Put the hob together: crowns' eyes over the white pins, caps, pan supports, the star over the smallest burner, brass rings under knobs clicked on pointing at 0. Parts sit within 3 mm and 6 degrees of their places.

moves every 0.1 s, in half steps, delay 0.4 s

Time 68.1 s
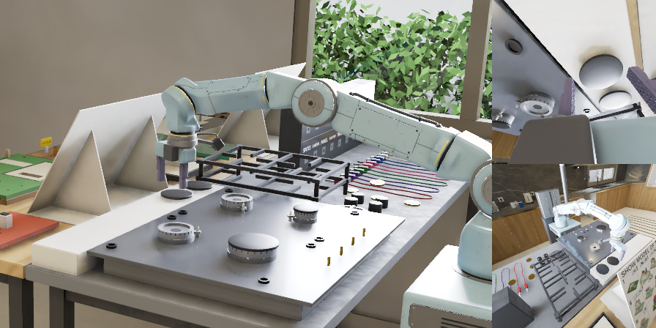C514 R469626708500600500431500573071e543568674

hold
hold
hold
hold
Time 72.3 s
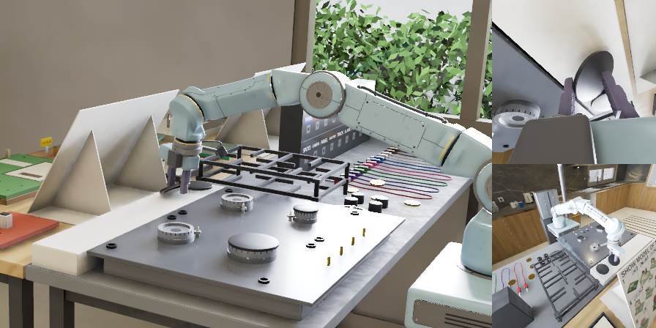C514 R468631713491599509431487571037e546563677

R496498506520500519490
R495496504523500520490
R495496503523500522491
R495496504523500522492
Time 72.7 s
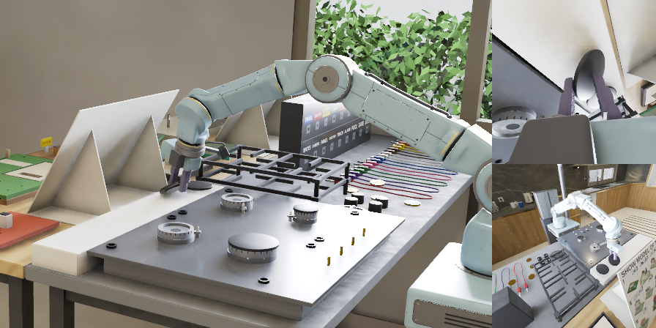C514 R467629714480596521434471569025e548554674

R495494504523500522493
R496494502519500518494
R499498498508500507494
R502500499501500502495
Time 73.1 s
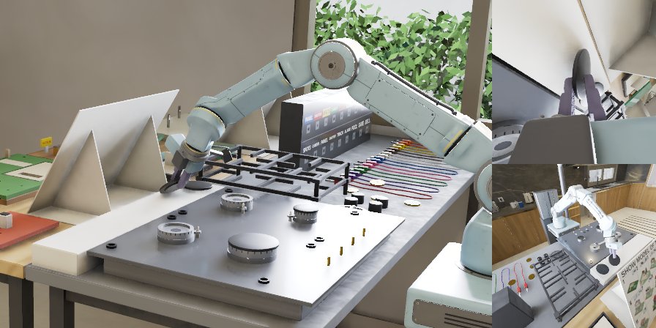C514 R466627716464585538441448561014e550546667

R503502501500500500495
hold
hold
hold
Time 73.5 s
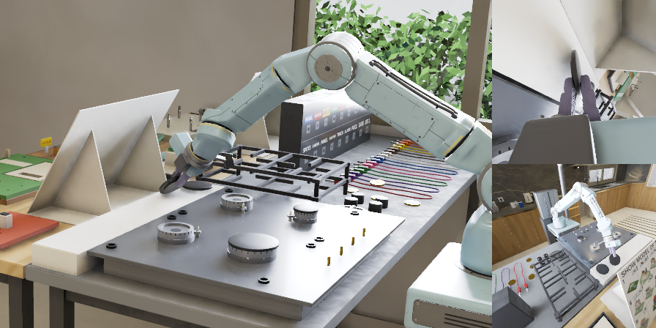C514 R465626716453574549449433554010e547544657

R500478496499502498500
R501456484502504499500
R500454456507514506500e499476432
R502470428511524510500e485490386
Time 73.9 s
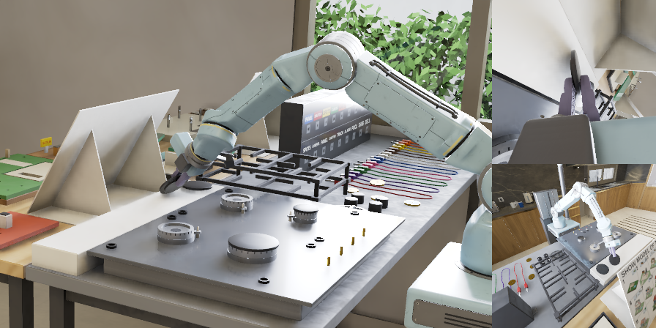C514 R465626717453573549449432553009e547544656

R500474410516528510500e483502363
R502474404518530511500e489510366
R504476399521534512500e493518371
R503482388523536511500
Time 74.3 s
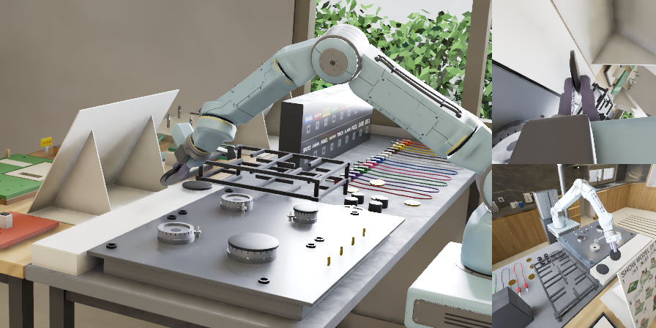C514 R466619710455571554455430555009e548540650

R505486377525540511500
R505494372527542510500
R508500373528540507500
R508506375527540505500
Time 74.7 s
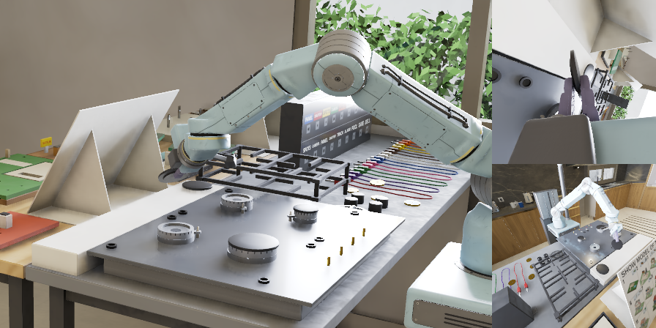C514 R467614689465560572474420554009e546541622

R508510375526538503500e494608419
R506516385522532501500e495610436
R505522392518528501500
R505524425511520499500
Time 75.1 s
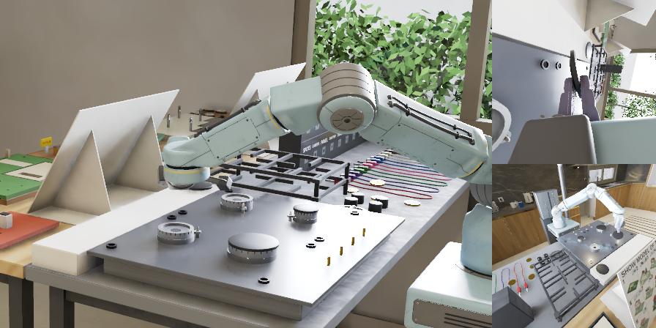C514 R469613662486543589493410542009e545553597

R503524459506510499500
R501514484
hold
hold
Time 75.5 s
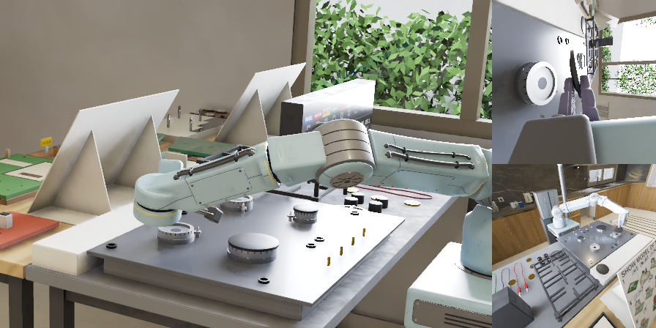C514 R470617639507530595502404530009e544575584

R500500500
hold
hold
R500500500
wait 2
R499516503502500499500
R500530504
R500532504
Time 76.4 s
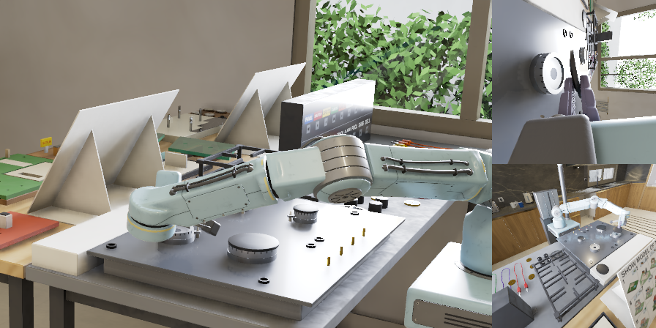C514 R471620635510528595503404528009e543581583

R501522502
R499512503
R499504503
hold
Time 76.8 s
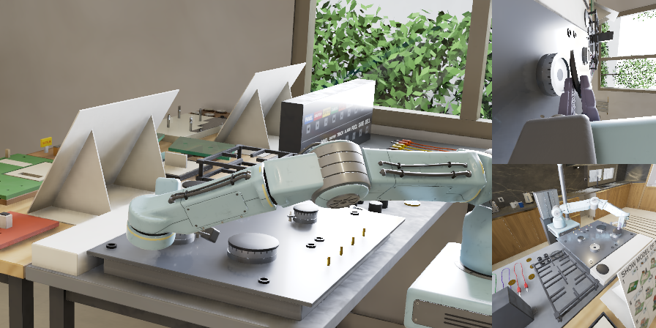C514 R470624636510527596503404527009e543584584

R500502500500500500517
hold
hold
hold
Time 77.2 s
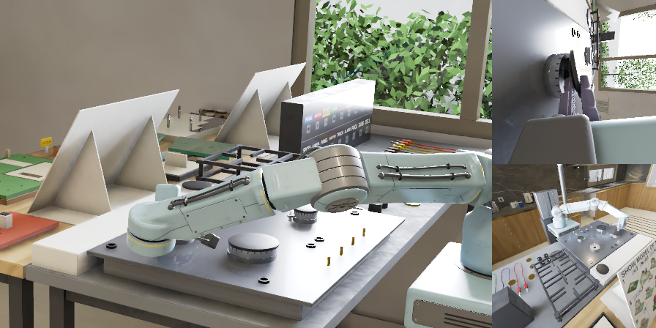C514 R470626637510527596503404527009e542586584

R500498500496500502500
R501500502484500503500
R501500502470502503500
R501502497464500503500
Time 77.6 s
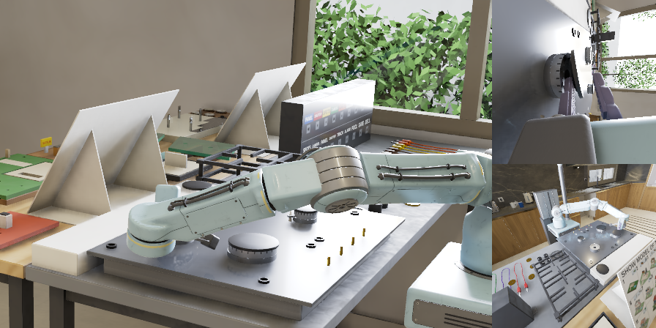C514 R470627637510527596503404527026e542586584

R498504492464500503500
R499502487464500503500
R498500486465500505500
R500500485478500504500
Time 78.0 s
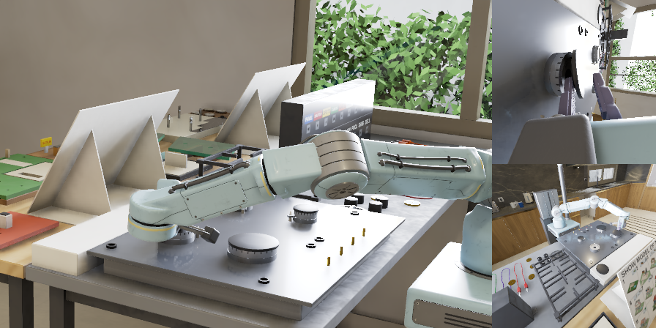C514 R470627637510541590504409541026e542580586

R499502483
R497508484
R498514486
R498514481
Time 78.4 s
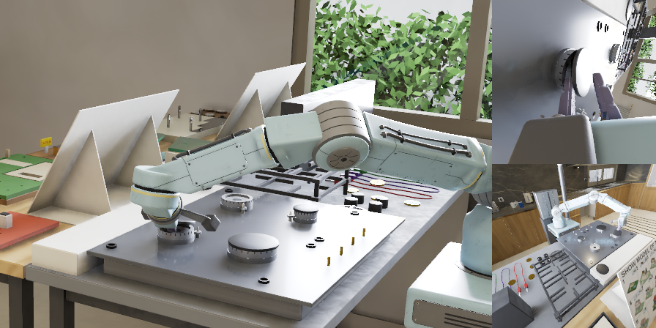C514 R470627634508563577507423563026e542568590

R499502483
hold
R498500496
hold
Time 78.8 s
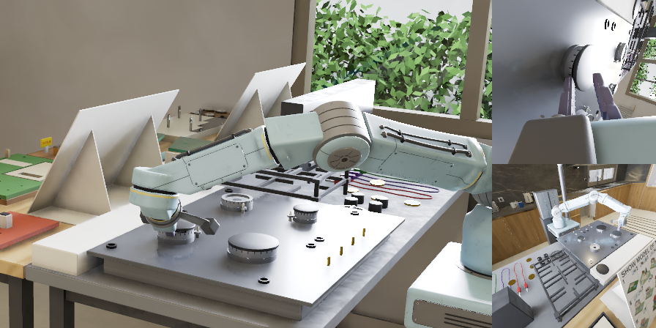C514 R470629631508564576507423564026e542569590

hold
R501476506497498499500
R500456520494496501510
R499456555483488501500
R498474591471478500521
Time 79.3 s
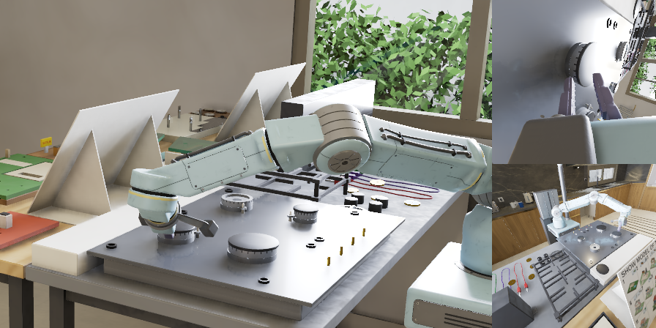C514 R470629629508564576507423564026e543570589

R497484614464472499500
R498488620462468498510
R499494617461468496500
R501496616462470493512
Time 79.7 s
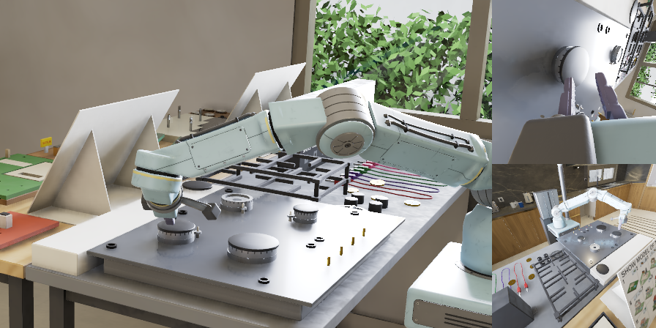C514 R469622634504569572504427569035e544560593

R500504615463470491500
R501510616462470489507
R503514616464472488500
R503520617465472485500
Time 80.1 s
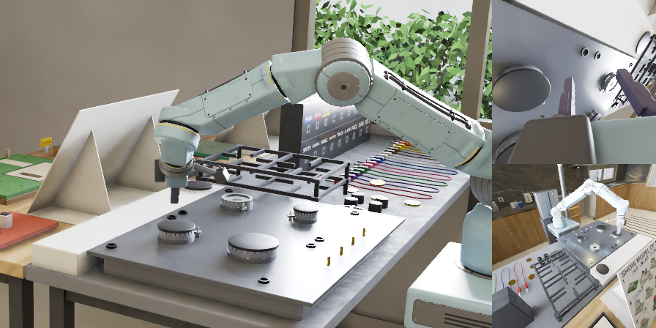C514 R469619659492586550485449585057e545543617

R504522604469474486500
R503522587477480489500
R502518567482486491500
R503516554488490492500
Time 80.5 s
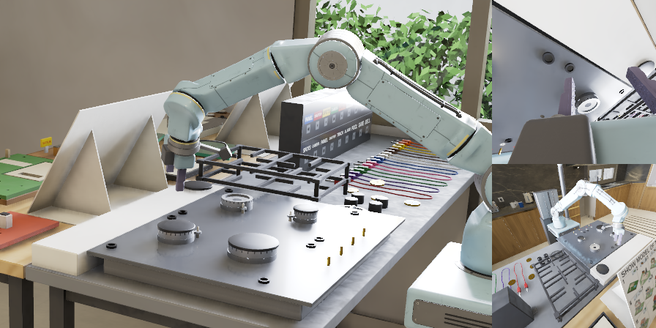C514 R469620684491597523462475589071e546543648

R501510535494492496500
R500504515497496499500
hold
hold
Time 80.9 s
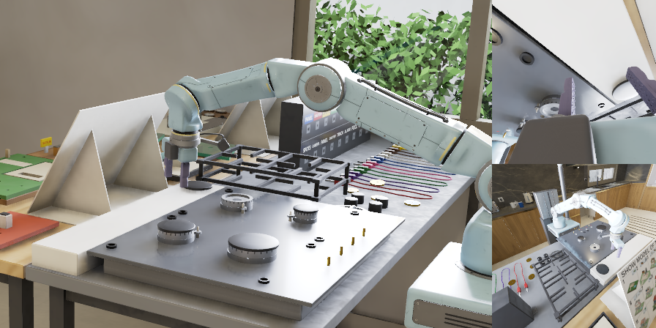C514 R469625704498600504447496585071e543560669

hold
B500498500
B500488500
B501472500
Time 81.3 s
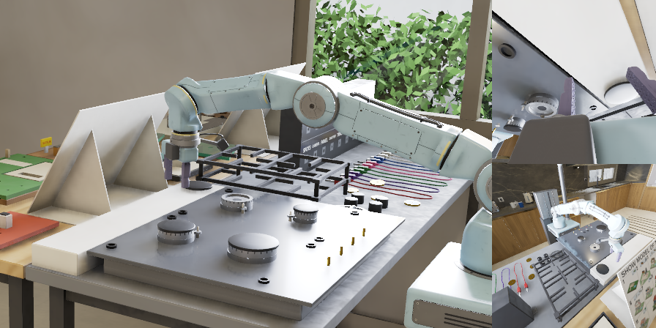C514 R469626709500600500444500583071e543567674

B501459500
B500452501
B500454501
B501463500
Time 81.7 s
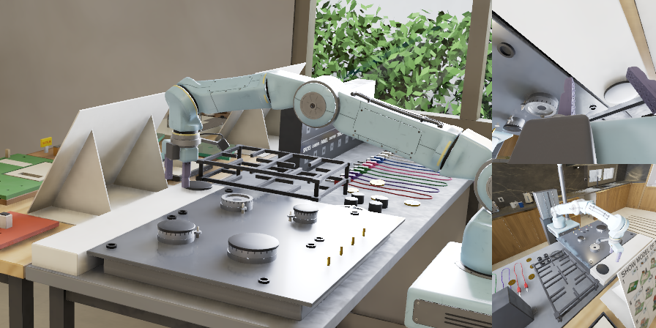C514 R470626710500600501444499583071e543567675

B501479500
hold
hold
hold
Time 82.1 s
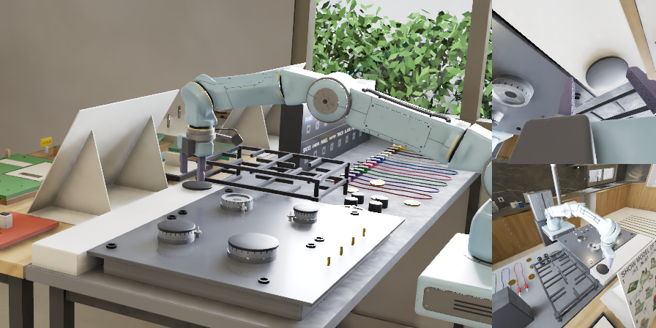C514 R478626727500600501444499583071e552567692

hold
hold
hold
hold
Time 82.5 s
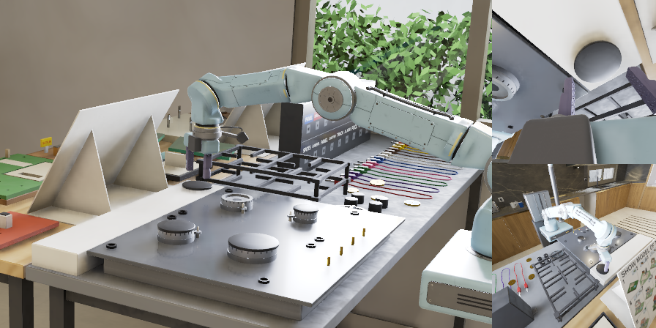C514 R481626732500600500444499583071e554567697

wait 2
R502520499
R503538501
R503536501
R501522502
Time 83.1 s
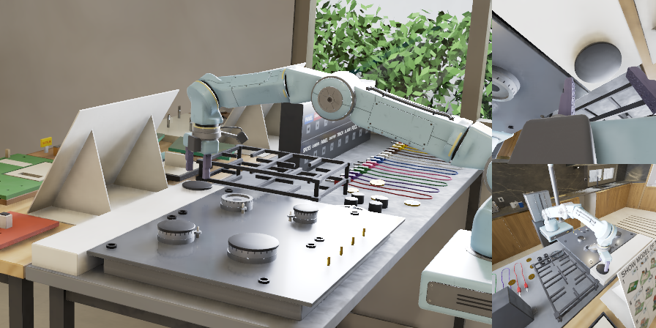C514 R481626732500600501444499583071e554567697

R500516500
R498516501
R499520503
R499522503497500497460
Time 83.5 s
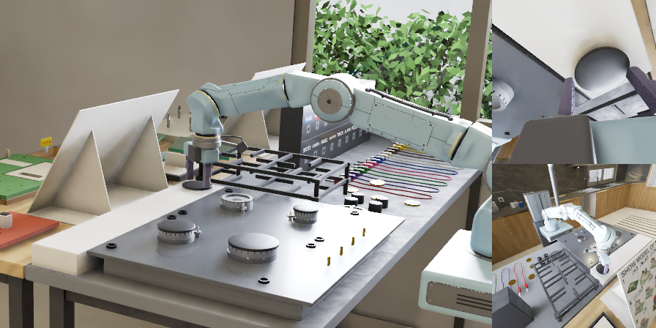C514 R481632732500600500444499583071e554568697

R499518503497500497460
R501514502496500495460
R503512497494500496460
R505516496494500496460
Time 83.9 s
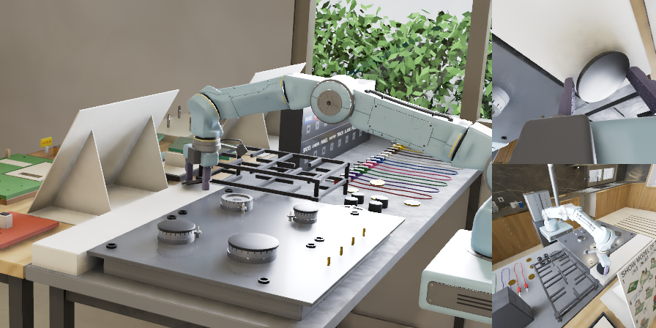C514 R480634733498600502444497583071e553569697

R506520495493500494490
R507526492490502493490
R507526492490502492490
R507526492490500492490
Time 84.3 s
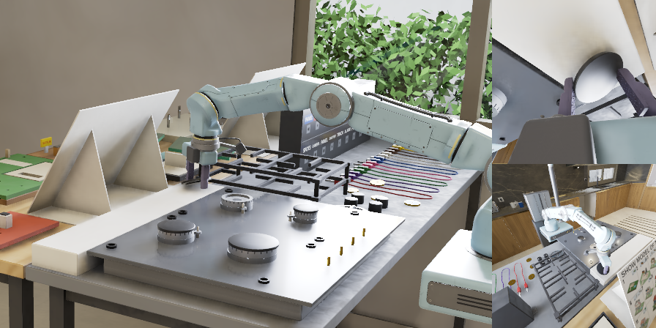C514 R479633734497600504444495583055e553571698

R509526491490500493490
R511530491490500492490
R511530491489500490490
R511532491487500491490
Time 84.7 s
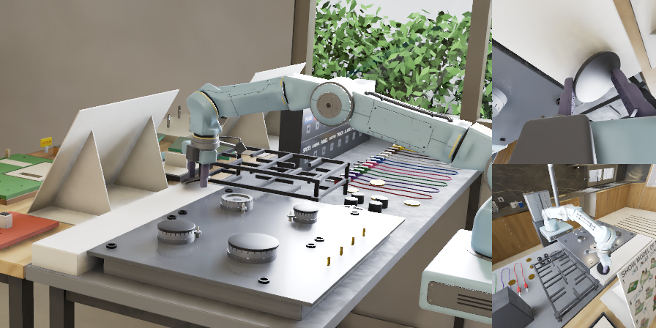C514 R479632734497600505445494583050e553570697

R512532488487500491490
R512534488487500491490
R512534488486500489490
R512536488486502489490
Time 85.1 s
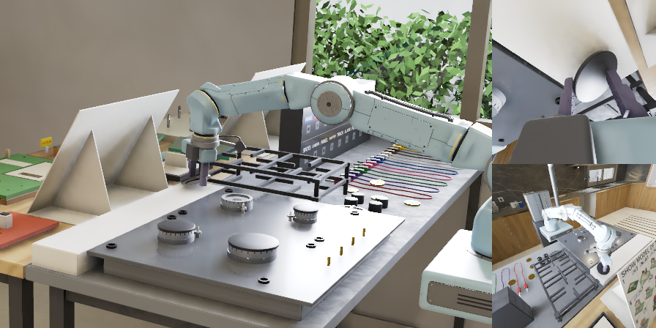C514 R479631735496600506444493583044e553570697

hold
R514536487
hold
hold
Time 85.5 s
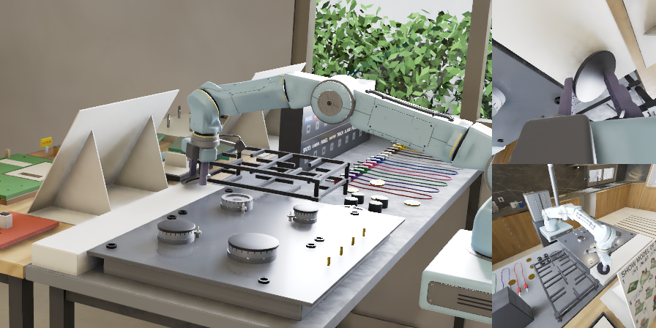C514 R478631735495600506444492583041e553569697

R513530490489500490500
R511526491492500493500
R508522494497500497490
R507516497503500501500
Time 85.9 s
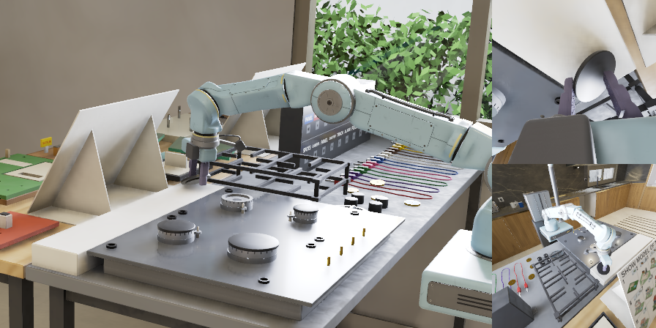C514 R478631735495600507445492583041e553569697

R504512500506502504490
R503506501509502505490
R502504504514500507490
R500502504518500511490
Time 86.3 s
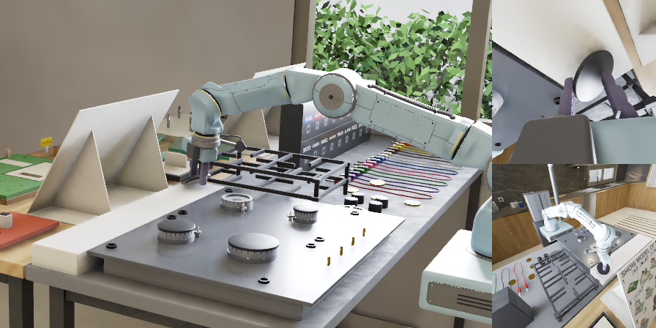C514 R478630735492599511444487582036e554566696

R498498505522502514490
R498496505525502515490
R498496505525500517490
R496496506528500518491
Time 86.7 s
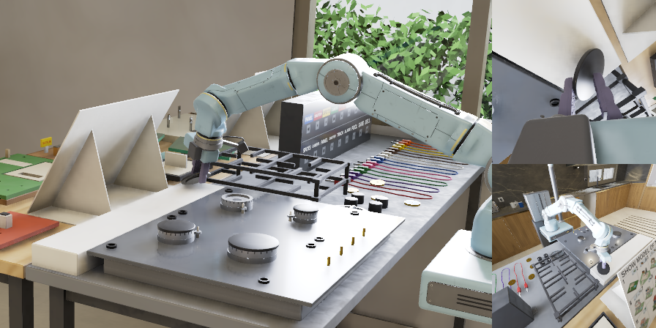C514 R478629737484596524446471579025e556557692

R496496506528500518493
R495494504525500517493
R499494503516500510494
R502500499506500504495
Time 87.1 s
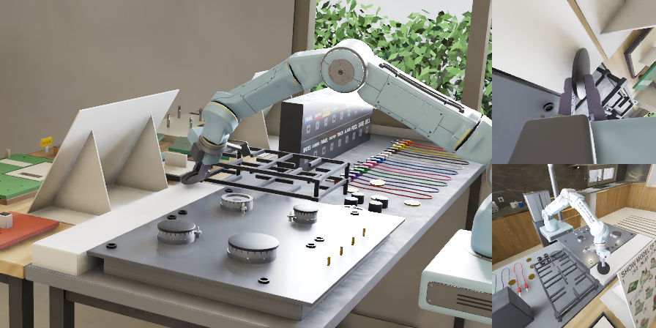C514 R477627738471585543453448571014e556549684

R503500501500500500495
R502502499497500499495
hold
R500502500
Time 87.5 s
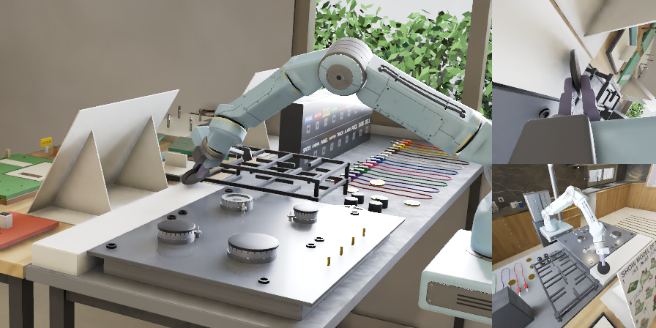C514 R476626739463574556459433561009e554548672

R500498500
R501476497500502500500
R505452491503506501500
R515452471511522506500
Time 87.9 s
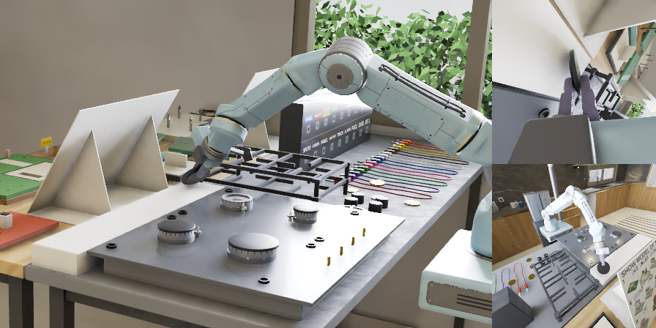C514 R476626739462574556459433562009e554548672

R525468449519538509500e487504387
R528476432527548510500e484522375
R540478424533560509500e484544366
R543486416536564507500
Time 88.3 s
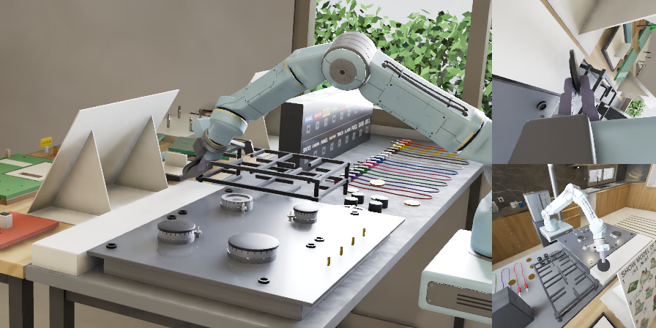C514 R477620738464573558462432562009e555545670

R540492415535560504500
R538498421531556501500
R538506425530552497500
R538512421528550494500
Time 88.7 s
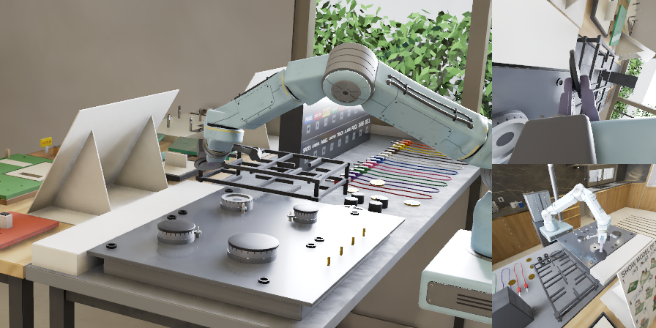C514 R485615723488557581491418557009e553549645

R535516429523544492500
R525522449515530495500
R513522472509518496500
R507512486
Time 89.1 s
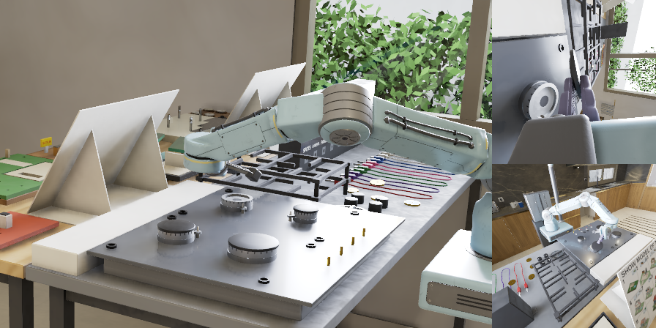C514 R494616707523538590510407537009e550565626

R501504497
hold
hold
hold
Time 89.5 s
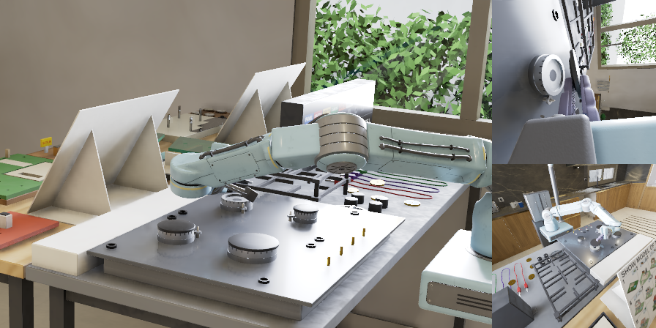C514 R498620697542528586512404525009e548578622

hold
hold
R503516503
R506532504
R503532503502500499500
